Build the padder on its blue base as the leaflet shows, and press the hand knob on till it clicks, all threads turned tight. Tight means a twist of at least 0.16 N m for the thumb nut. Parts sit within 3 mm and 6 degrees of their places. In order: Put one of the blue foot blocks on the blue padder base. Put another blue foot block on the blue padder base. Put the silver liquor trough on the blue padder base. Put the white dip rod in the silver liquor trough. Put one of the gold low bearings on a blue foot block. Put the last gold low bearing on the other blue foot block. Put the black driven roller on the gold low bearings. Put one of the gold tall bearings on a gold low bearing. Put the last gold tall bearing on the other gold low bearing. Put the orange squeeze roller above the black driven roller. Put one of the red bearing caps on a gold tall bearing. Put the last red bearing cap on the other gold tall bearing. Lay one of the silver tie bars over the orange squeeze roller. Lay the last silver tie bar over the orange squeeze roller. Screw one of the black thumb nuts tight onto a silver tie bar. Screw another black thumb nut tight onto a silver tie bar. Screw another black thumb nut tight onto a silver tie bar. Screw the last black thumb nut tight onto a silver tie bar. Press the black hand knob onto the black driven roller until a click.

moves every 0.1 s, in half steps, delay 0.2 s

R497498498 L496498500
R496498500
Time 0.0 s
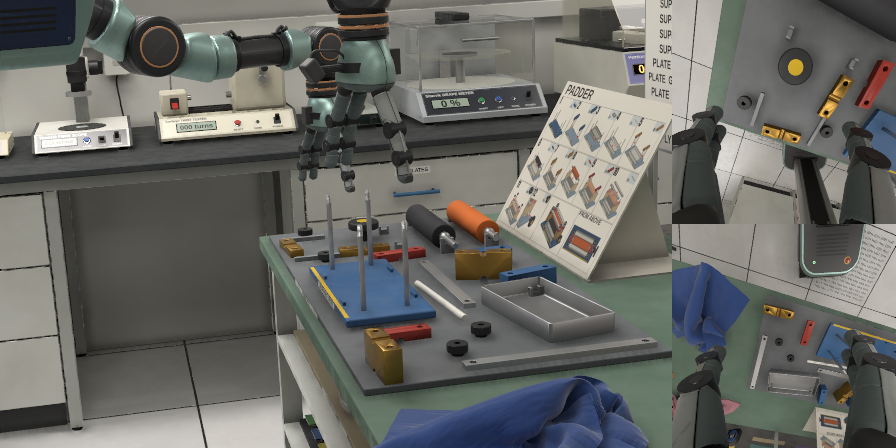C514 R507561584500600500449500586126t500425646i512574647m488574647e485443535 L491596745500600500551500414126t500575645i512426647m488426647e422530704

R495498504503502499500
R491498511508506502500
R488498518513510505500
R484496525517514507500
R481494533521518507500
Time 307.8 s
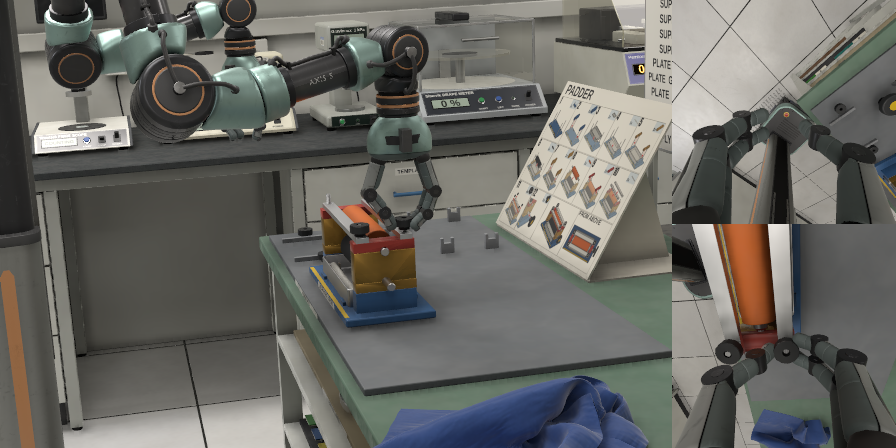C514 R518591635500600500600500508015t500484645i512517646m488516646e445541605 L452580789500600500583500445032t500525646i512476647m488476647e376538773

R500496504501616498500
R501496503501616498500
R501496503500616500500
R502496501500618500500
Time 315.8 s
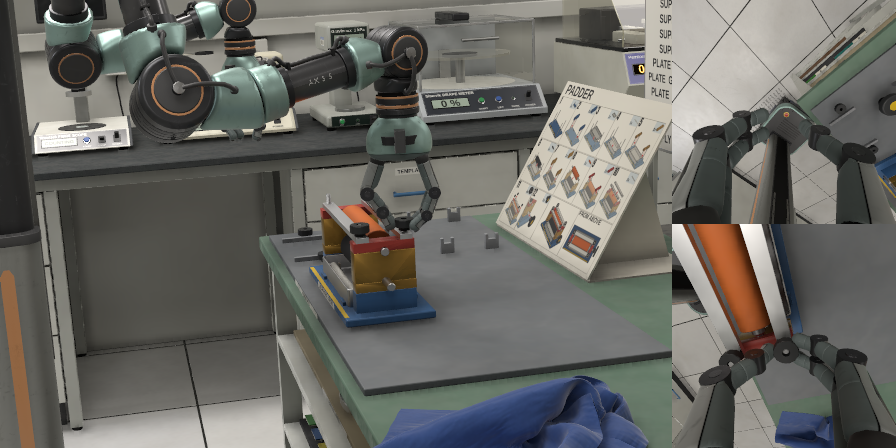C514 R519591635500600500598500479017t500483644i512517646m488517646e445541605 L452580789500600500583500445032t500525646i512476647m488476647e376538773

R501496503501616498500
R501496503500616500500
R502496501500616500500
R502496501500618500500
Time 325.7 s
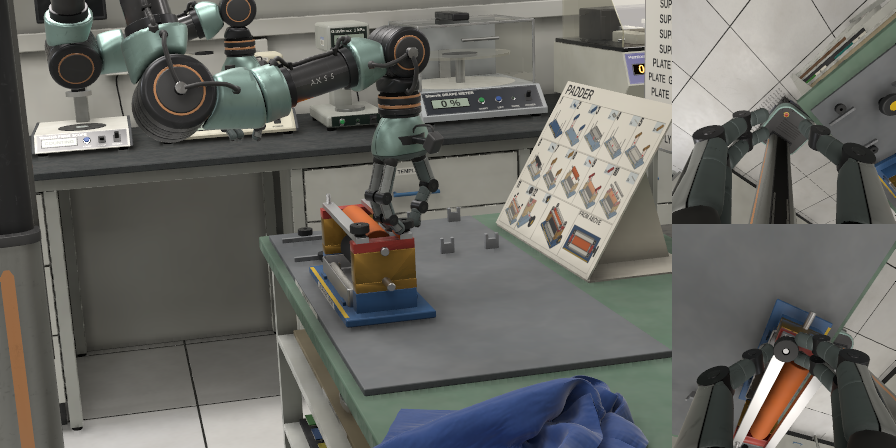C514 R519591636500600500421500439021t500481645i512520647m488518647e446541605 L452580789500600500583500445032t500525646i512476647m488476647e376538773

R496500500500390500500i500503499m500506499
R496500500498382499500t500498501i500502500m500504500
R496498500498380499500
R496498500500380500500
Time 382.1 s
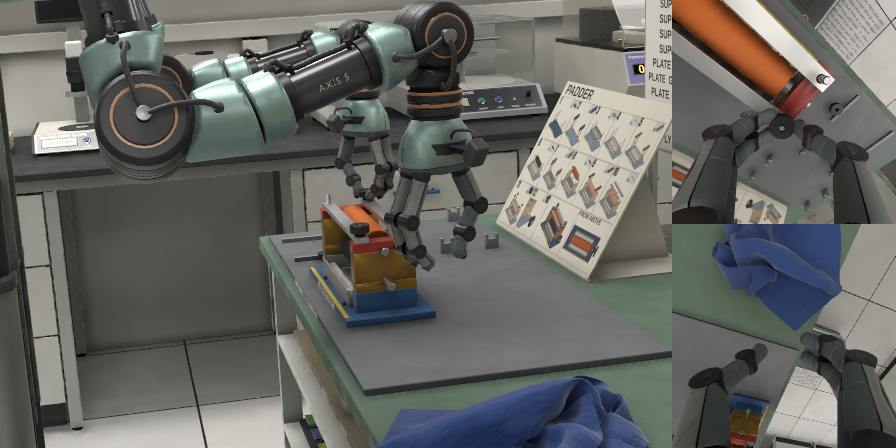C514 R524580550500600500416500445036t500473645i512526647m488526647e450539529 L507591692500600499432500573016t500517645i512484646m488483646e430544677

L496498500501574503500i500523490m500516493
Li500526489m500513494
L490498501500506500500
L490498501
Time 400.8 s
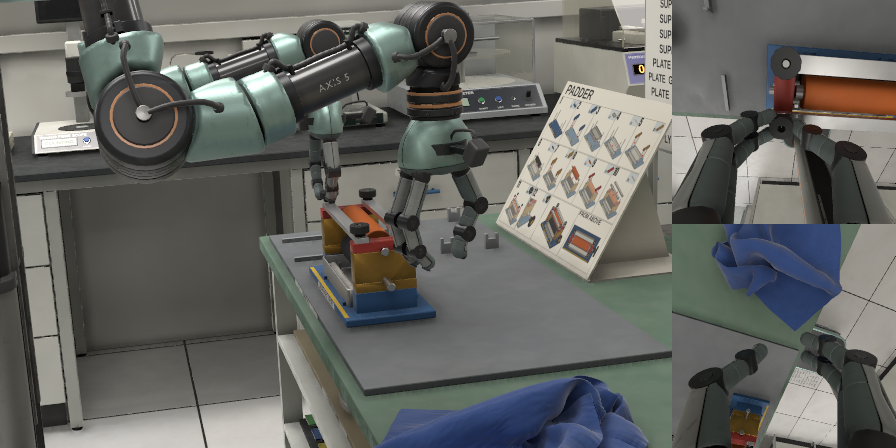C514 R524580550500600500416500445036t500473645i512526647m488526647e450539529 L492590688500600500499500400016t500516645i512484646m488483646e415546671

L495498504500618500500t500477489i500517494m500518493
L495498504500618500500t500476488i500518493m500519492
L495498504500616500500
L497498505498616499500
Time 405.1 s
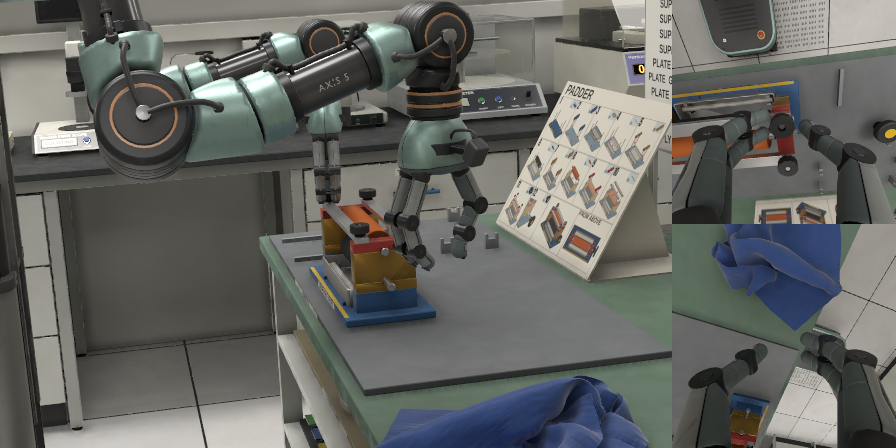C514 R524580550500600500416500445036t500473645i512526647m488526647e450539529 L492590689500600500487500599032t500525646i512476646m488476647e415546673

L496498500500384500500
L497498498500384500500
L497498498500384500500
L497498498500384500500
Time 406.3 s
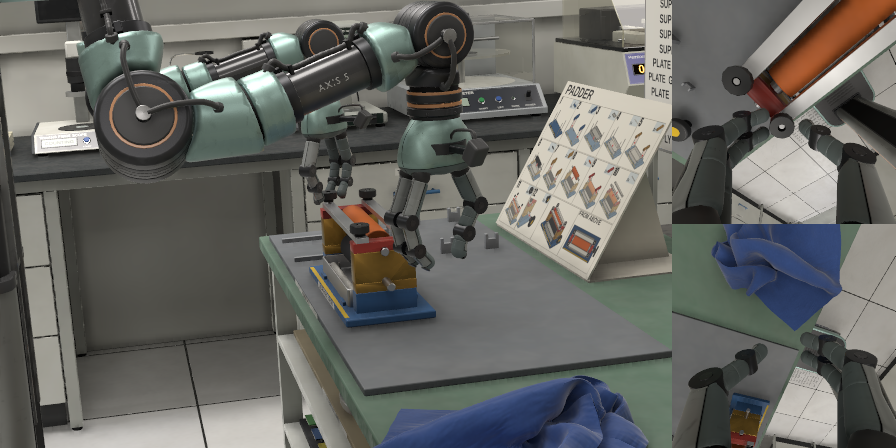C514 R524580550500600500416500445036t500473645i512526647m488526647e450539529 L492590688500600500455500411032t500525646i512476646m488476647e415546672

L499498502500382500500
L499500502500384500500
L499500502502382501500
L499498502502384501500
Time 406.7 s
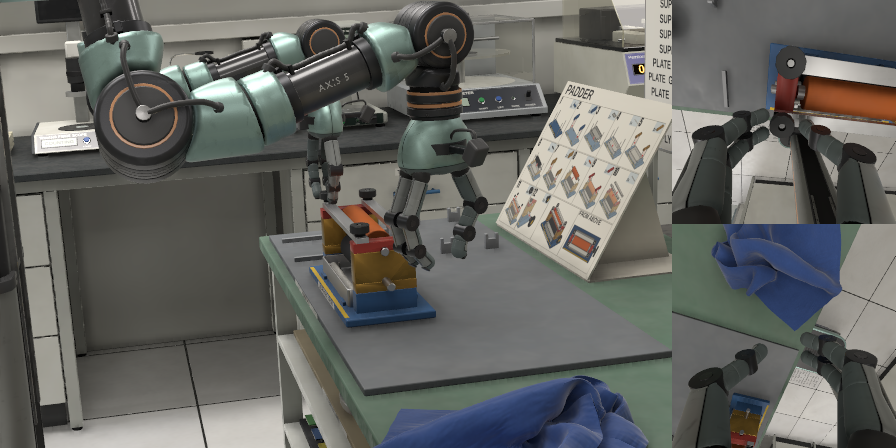C514 R524580550500600500416500445036t500473645i512526647m488526647e450539529 L492590688500600499538500407032t500525646i512476646m488476647e415546672

L499498502500386500500
L499498502501386498500
L499498502500412500500
L499498502500458500500
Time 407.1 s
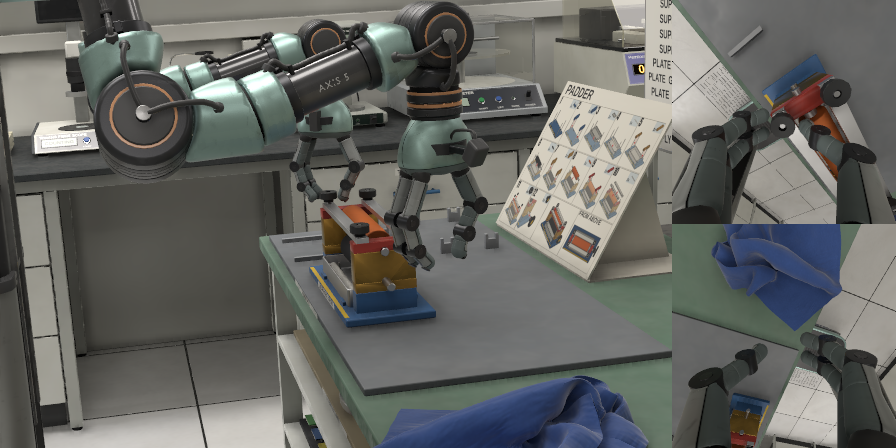C514 R524580550500600500416500445036t500473645i512526647m488526647e450539529 L492590688500600500594500467032t500525646i512476646m488476647e416546672

hold
hold
hold
hold
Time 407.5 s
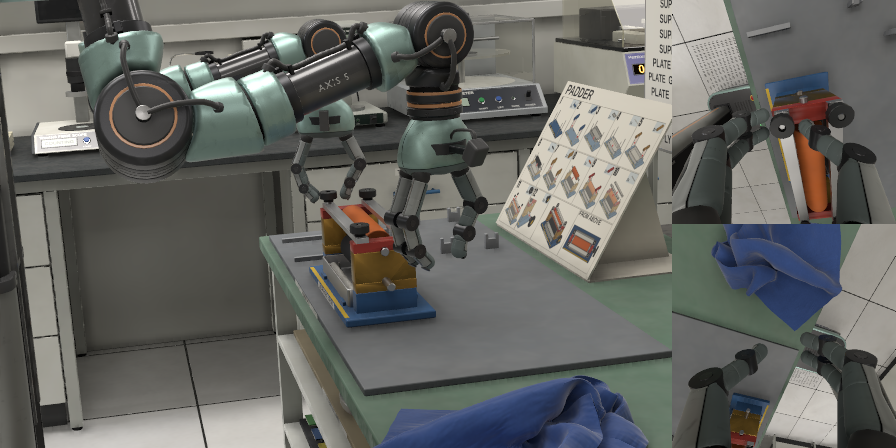C514 R524580550500600500416500445036t500473645i512526647m488526647e450539529 L492590689500600500600500496032t500525646i512476646m488476647e416546672

hold
L497500501
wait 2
Lt500499500m500501500
Lt500495500i500504500m500505500
hold
Lt500495500i500504500m500505500
Lt500495500i500504500m500505500
Lt500495500i500504500m500505500
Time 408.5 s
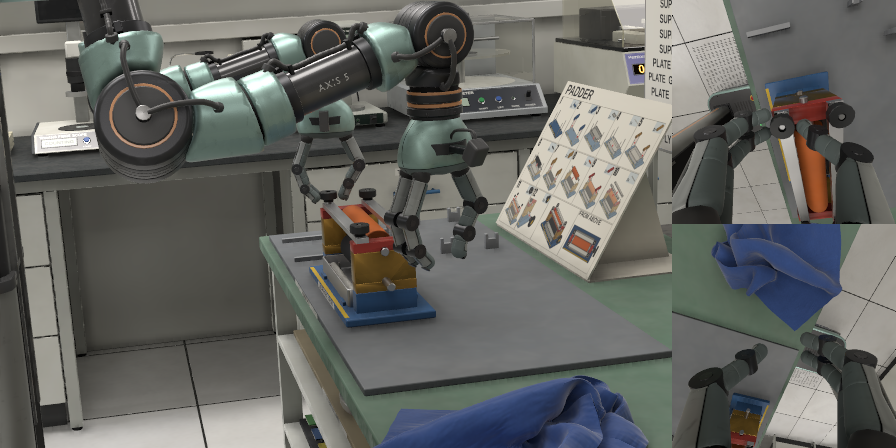C514 R524580550500600500416500445036t500473645i512526647m488526647e450539529 L492590689500600500600500495024t500521646i512479646m488480647e416546672

Lt500500499i500504501m500501500
Lt500494498i500503499m500505498
Lt500484493i500510496m500512495
Lt500476489i500516493m500518492
Lt500481492i500512495m500514495
L497498501500528500500
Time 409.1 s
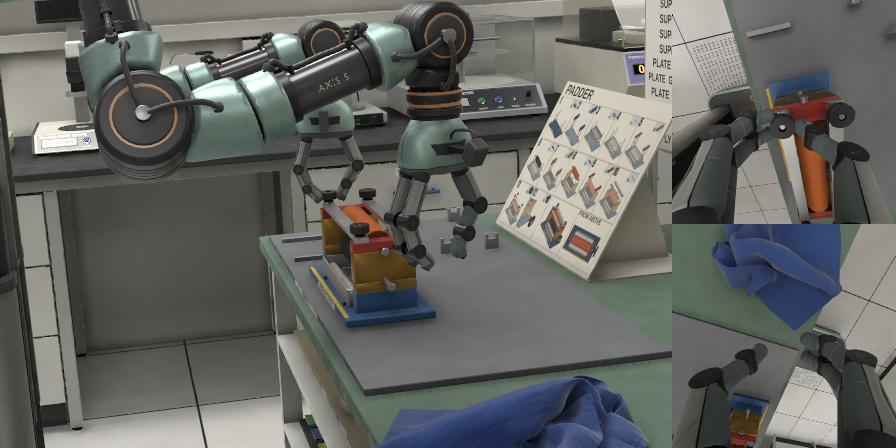C514 R524580550500600500416500445036t500473645i512526647m488526647e450539529 L492590689500600500600500495019t500519645i512482646m488483647e416546672

L497498501500574500500i500512496
L496498500500606500500
L496498500498616499500
L496498500498616499500t500479491i500515494m500516494
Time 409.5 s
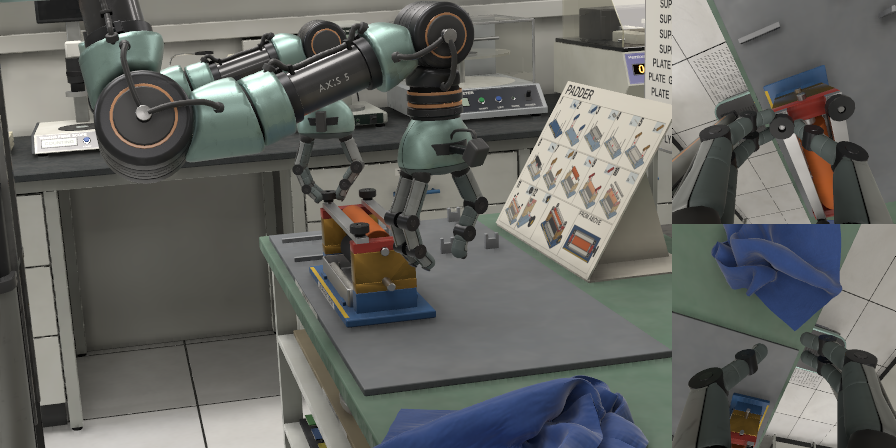C514 R524580550500600500416500445036t500473645i512526647m488526647e450539529 L492591688500600500596500472017t500517645i512482646m488483646e416546672

L496498500500618500500t500477489i500517493m500518493
L496498500500616500500t500476488i500518492m500519492
L495498502500616500500i500518493
L495498502498616499500
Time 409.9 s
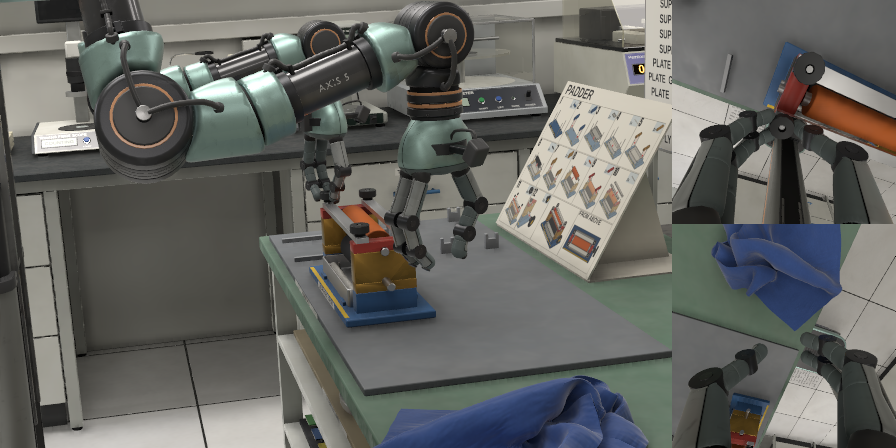C514 R524580550500600500416500445036t500473645i512526647m488526647e450539529 L492591688499600500533500406017t500517645i512482646m488484646e416546672

L495496502498618499500
L495496502500618500500
L496498503500616500500
L496496503500616500500
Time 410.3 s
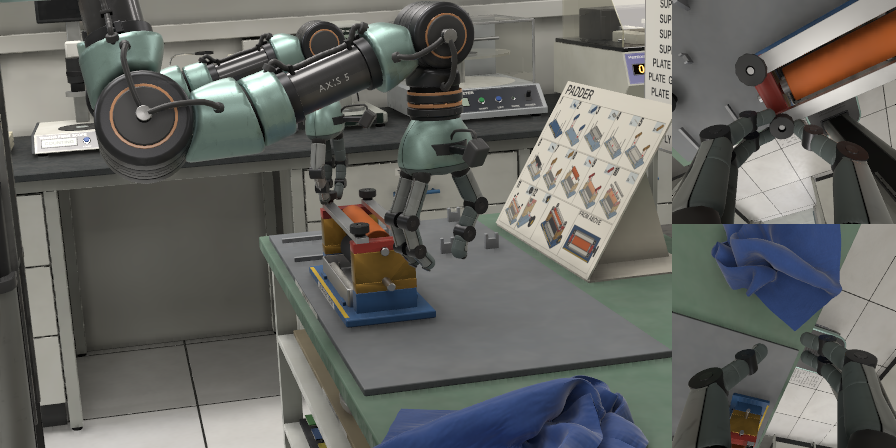C514 R525580550500600500416500445036t500473645i512526647m488526647e450539529 L492591688500600500460500408017t500517645i512483646m488484646e415546672

L495496504498616499500
L496498503498616499500
L498496503500616500500
L498496503500616500500
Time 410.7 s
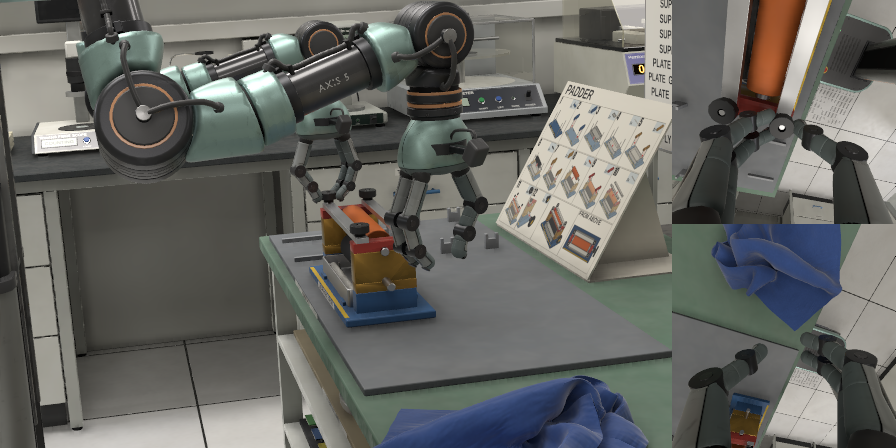C514 R524580550500600500416500445036t500473645i512526647m488526647e450539529 L491591688500600500405500469017t500517645i512483646m488484646e415546672

L498496503500616500500
L498496503500618500500t500478490i500517493m500518493
L498496503500616500500t500476489i500518493
L499496502500614500500
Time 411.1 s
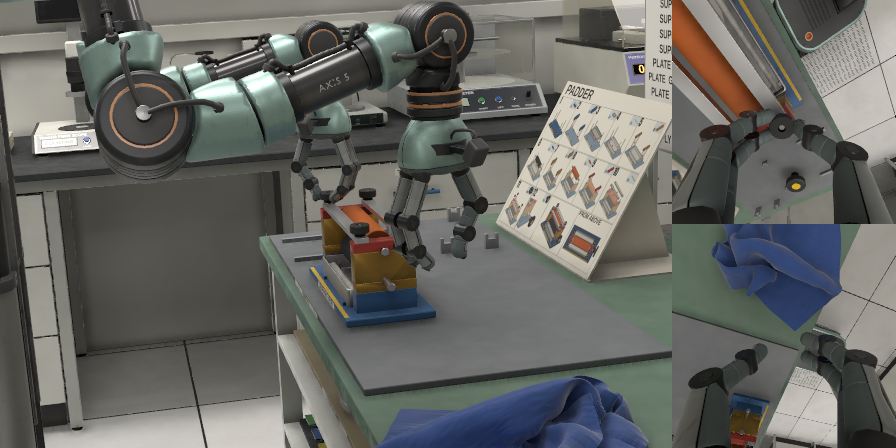C514 R525580550500600500416500445036t500473645i512526647m488526647e450539529 L492591689500600500420500560016t500517645i512482646m488484646e415546673

L499496502500614500500t500477489m500519492
L499496502500616500500
L500496500500616500500
L500496500500616500500
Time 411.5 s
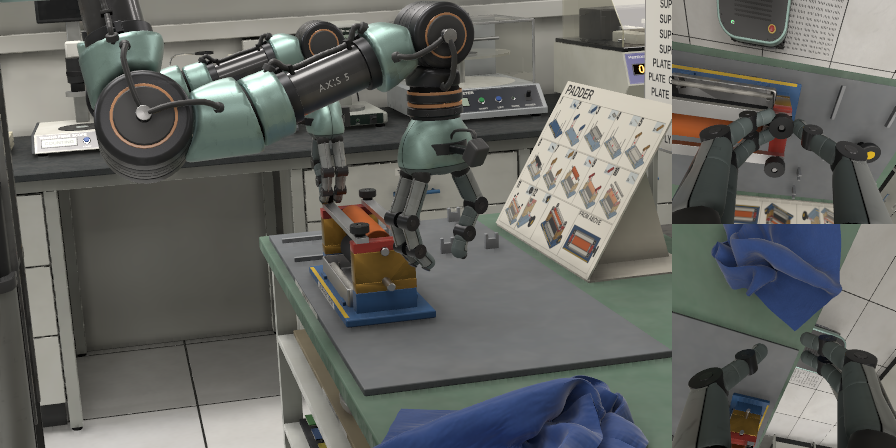C514 R524580550500600500416500445036t500473645i512526647m488526647e450539529 L492591689500600500491500600016t500517645i512482646m488484646e415546673

L498496499500618500500
L498496499500616500500
L498496499500600500500t500481492i500515495m500516494
L497496501500556500500t500480491i500516494m500517493
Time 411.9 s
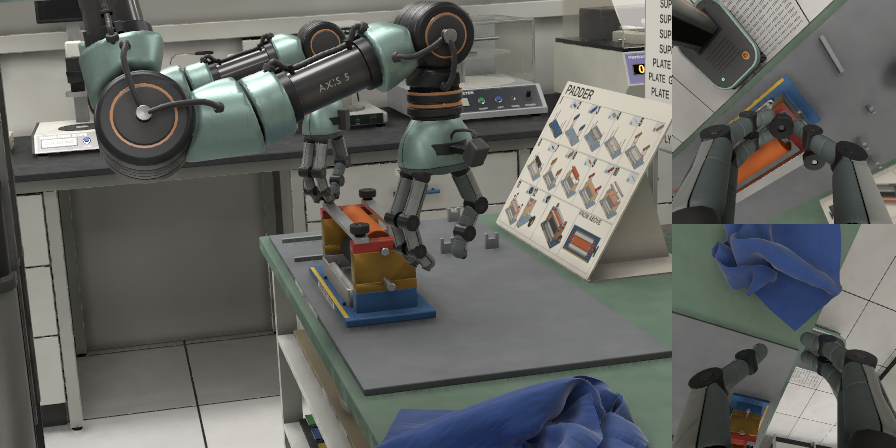C514 R525580550500600500416500445036t500473645i512526647m488526647e450539529 L492591689500600500560500580016t500517645i512482646m488484646e416546673

hold
Lt500479490i500517493
Lt500476488i500518492m500519492
L497496501501502498500t500485494i500511496m500512496
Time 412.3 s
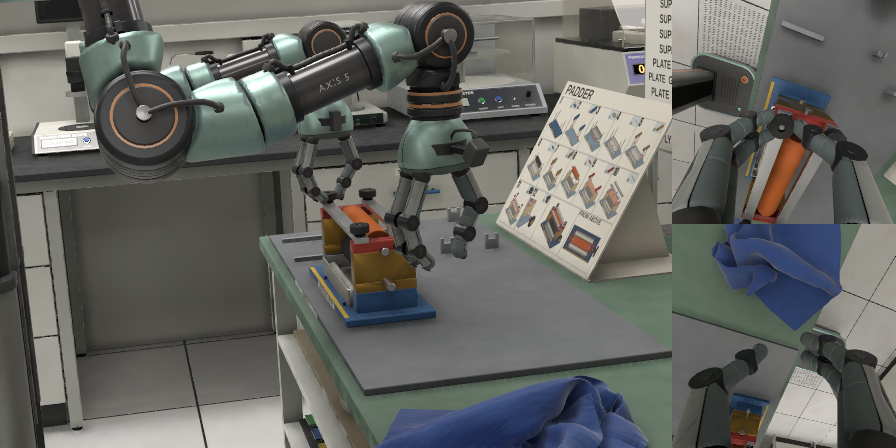C514 R525580550500600500416500445036t500473645i512526647m488526647e450539529 L492591689499600500590501544017t500517645i512482646m488484646e416546673

Lt500498499i500502499m500502499
L497496501500502500500t500501500i500499500m500499500
L497498501t500502500i500498500m500498500
L496500503500484500500t500503500i500497500m500497500
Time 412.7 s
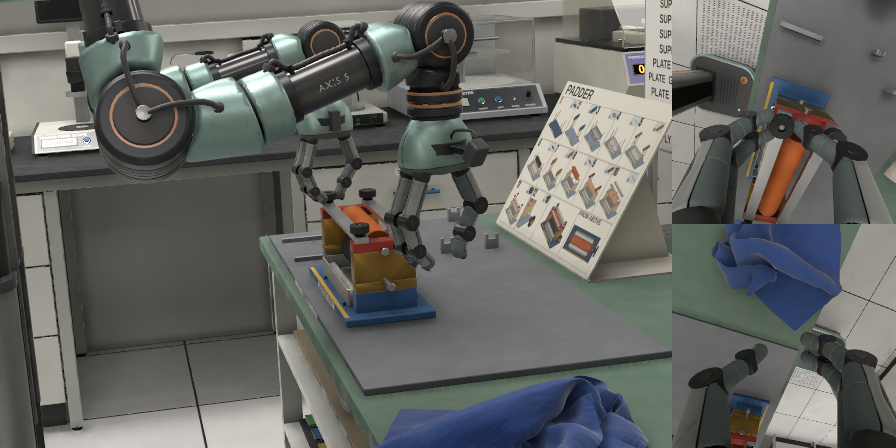C514 R524580550500600500416500445036t500473645i512526647m488526647e450539529 L492591689500600500590500543020t500519646i512481646m488483647e416546672

L496500503500440500500t500505500i500495500m500494500
L496500503500402500500t500506500i500495500m500494500
L497498501500386500500t500504500i500498500
L497498501500382500500m500498500
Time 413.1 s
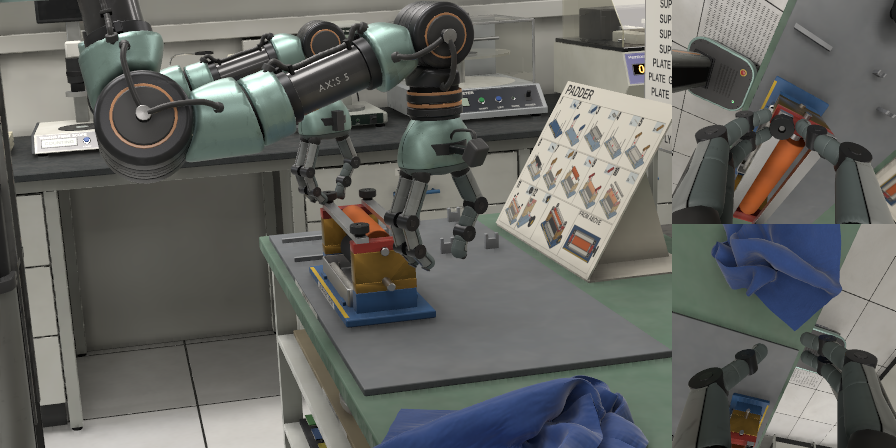C514 R524580550500600500416500445036t500473645i512526647m488526647e450539529 L492591689500600500575500566027t500522646i512478646m488478647e416546673

L496498500500382500500
L495500502501384498500m500501500
L496500500501384498500
L496498500500384500500
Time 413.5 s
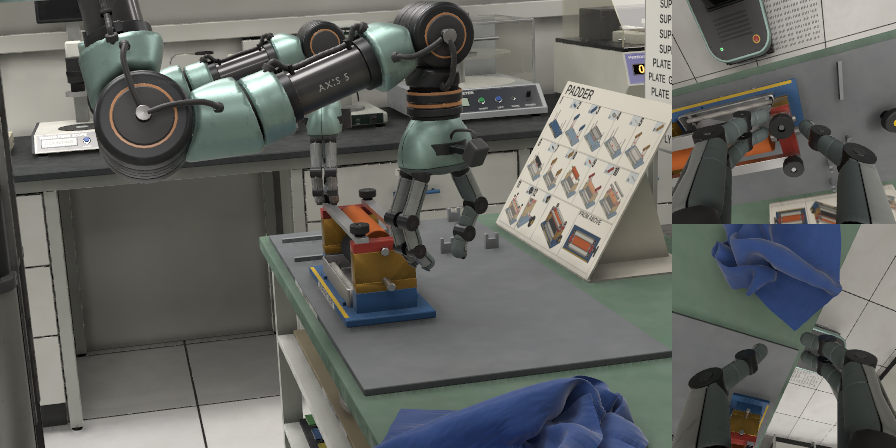C514 R524580550500600500416500445036t500473645i512526647m488526647e450539529 L492591689499600500499500600032t500525646i512476646m488475647e415546673

L496498500498384499500
L496498500500384500500
L497498498500384500500
L499498497500384500500
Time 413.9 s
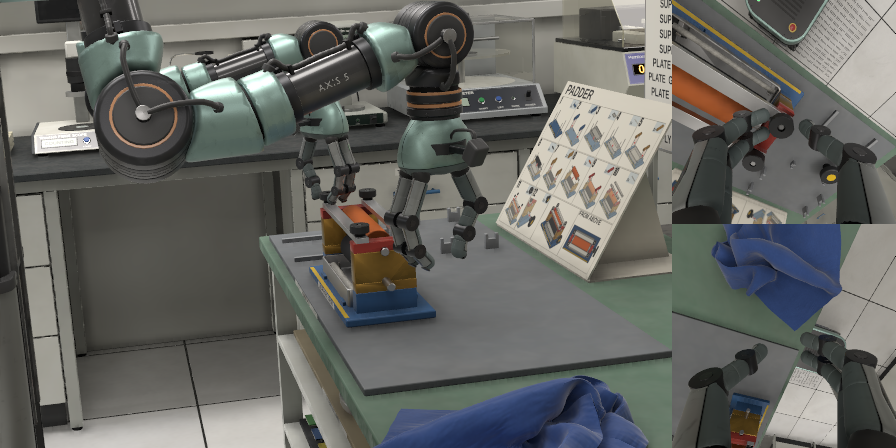C514 R524580550500600500416500445036t500473645i512526647m488526647e450539529 L491591689500600500424500565032t500525646i512476646m488476647e415546673

L498500499500384500500
L497500498500384500500
L498498499500384500500
L498498499500384500500
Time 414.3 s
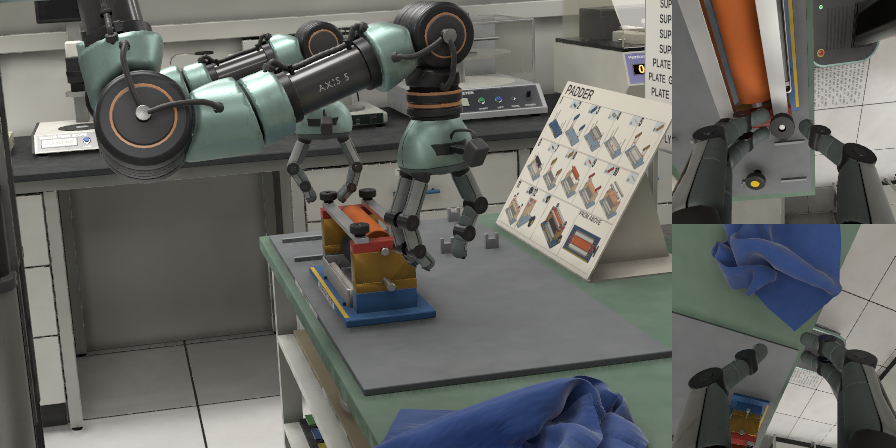C514 R524580550500600500416500445036t500473645i512526647m488526647e450539529 L491591689500600500401500486032t500525646i512476646m488476647e415546672

L498498499500384500500
L498498499501382498500
L500498500501386498500
L500498500500384500500
